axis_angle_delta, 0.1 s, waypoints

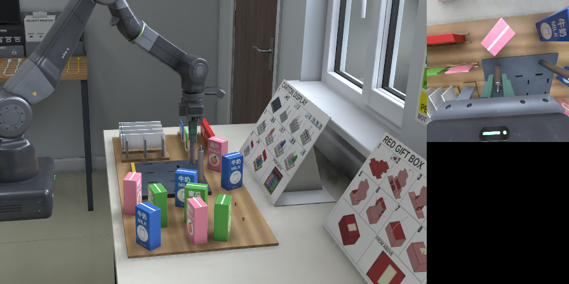R 599 136 922, 0 0 -100, -1 -100 0, 17. Base. Camera 285 -1617 1575, 20 92 -35, 98 -20 2

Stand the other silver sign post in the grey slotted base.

position: 0.0 0.0 -0.6; rotation: 0.26 -0.96 -0.06 0.2; gripper: 0.8
base: 0.0 0.0 0.0
